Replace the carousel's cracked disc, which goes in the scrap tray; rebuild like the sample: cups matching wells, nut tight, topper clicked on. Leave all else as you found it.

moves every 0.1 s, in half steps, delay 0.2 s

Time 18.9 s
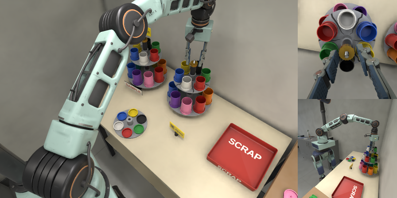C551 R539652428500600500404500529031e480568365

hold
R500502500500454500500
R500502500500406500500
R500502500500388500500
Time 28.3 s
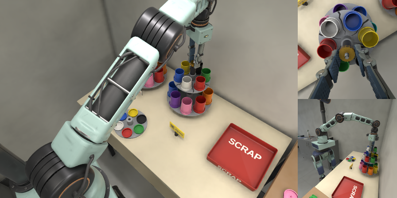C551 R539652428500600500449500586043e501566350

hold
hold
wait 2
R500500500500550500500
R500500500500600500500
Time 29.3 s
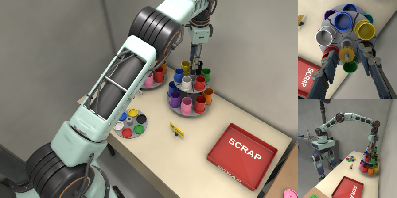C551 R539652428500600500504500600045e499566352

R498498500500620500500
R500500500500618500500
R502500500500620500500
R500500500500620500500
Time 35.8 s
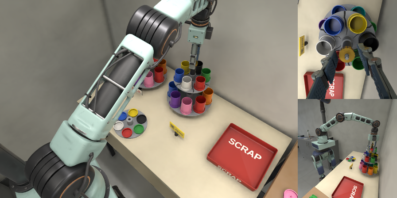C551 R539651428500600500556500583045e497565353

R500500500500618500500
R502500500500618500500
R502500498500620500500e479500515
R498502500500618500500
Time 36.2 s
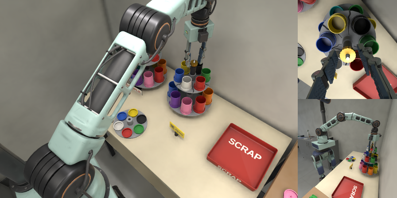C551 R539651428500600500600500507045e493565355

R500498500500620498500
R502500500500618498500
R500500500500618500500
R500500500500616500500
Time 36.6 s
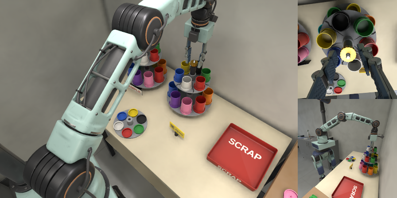C551 R539651428500600500575500434045e489564358

R502500500500616500500
R500500500500620500500
R500500500500622500500
R500500500500618500500
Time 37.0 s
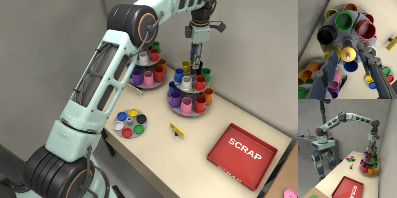C551 R539651428500600500497500400045e486565360

R500500500500618498500
R500500500500620498500
R500500500500620500500
R500500500500610500473
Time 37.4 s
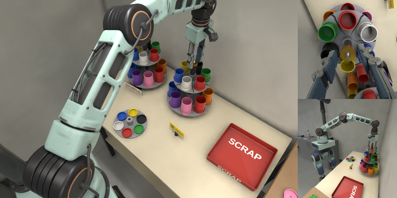C551 R539651428500600500420500440045e483566362

R500500500500574500500
R500500500500530500500
R500500500500508500500
hold
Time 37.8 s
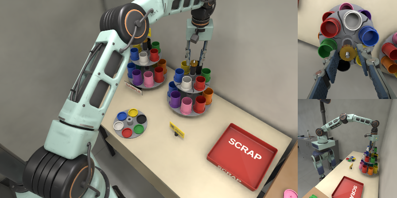C551 R539651428500600500401500512035e481567364

hold
hold
hold
R502500500500450500500
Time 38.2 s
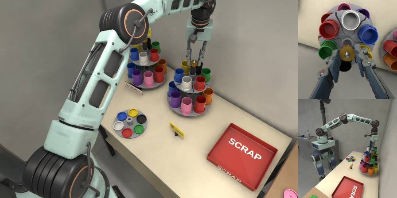C551 R539651428500600500401500515030e481568364

R500500500500400500500
R502500500500384500500
R502500500500384500500
R502500500500380500500
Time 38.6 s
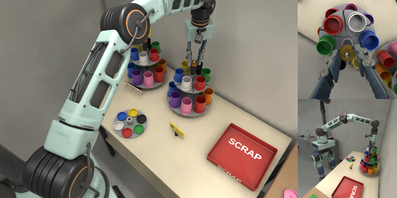C551 R539651428500600500405500469030e483566363

R502500500500382502500
R502500502500382502500
R502500502500382500500
R502500502500380500500
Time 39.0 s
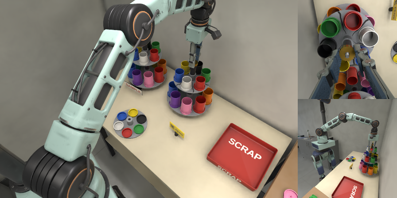C551 R539651428500600500455500411030e485565361

R502500502500380500500
R502502502500380500500
R501502504500382500500
R501502504500382502500e511502494
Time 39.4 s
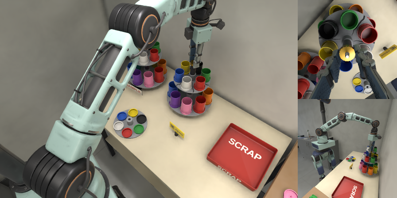C551 R539651427500600500542500409030e489564358

R501502504500380502500
R501502504500382500500
R499502504502382502500
R499502504502382502500
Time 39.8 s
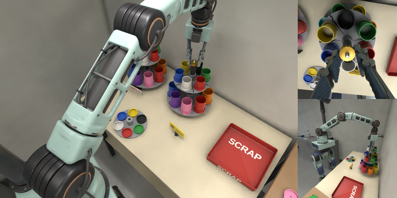C551 R539651427500600499597500476030e491564356

R499502504500378502500
R499502504500382502500
R497502505500380502500
R497502505500380502500
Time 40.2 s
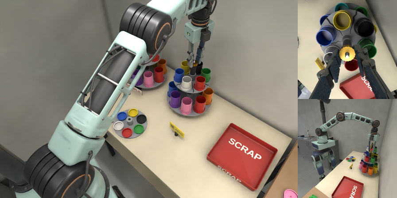C551 R539651427501600500580500560030e495564354

R497502505500382502500
R497502503500380502500
R497502503500388502515
R497502503500428502500
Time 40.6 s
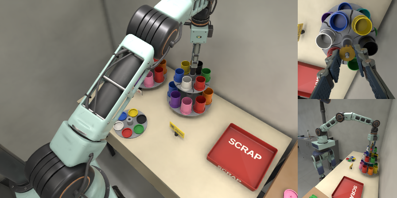C551 R540651427501600500502500600030e498565352

R497502503500470502500
R498500500500490500500
hold
R500500500
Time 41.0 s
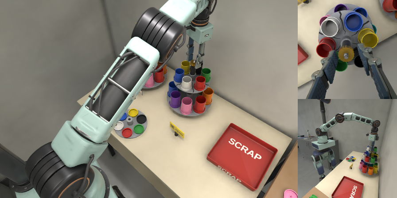C551 R539651428500600500449500586045e501566350

hold
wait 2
R500500500500550500500
R500500500500600500500
R500500500500618500500
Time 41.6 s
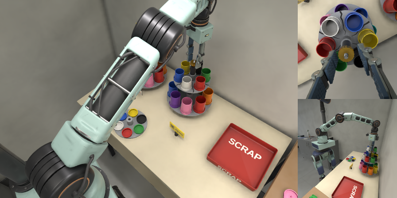C551 R539651428500600500448500586045e501566350

R500500500500620500500
R502500500500618500500
R500498500500620500500
R500500500498620500500
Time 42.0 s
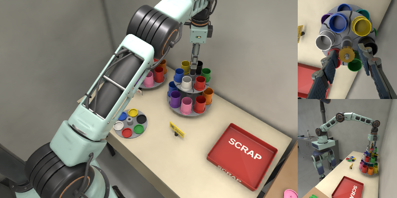C551 R539651428500600500537500593045e497565353

R500500500498618500500
R500502500500620500500
R500500500500618498500
R500500498500620498500
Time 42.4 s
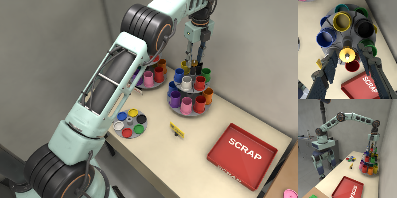C551 R539651428500600500592500539045e494565355

R500500500500620500500
R500500500500618500500
R502500500500618500500
R500500500500620500500
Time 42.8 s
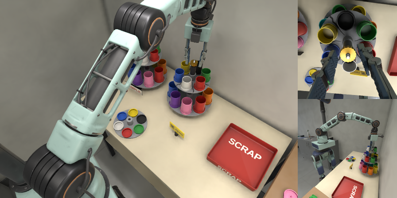C551 R539651428500600500588500453045e491564357

R500500500500618500500
R500500500500620500500
R500500500500618500500
R500500500500618500500
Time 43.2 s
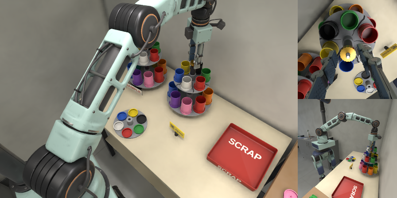C551 R539651428500600500507500400045e487565359

R502500500500620498500
R500500500500618498500
R500500500500618500500
R500500500500616500500
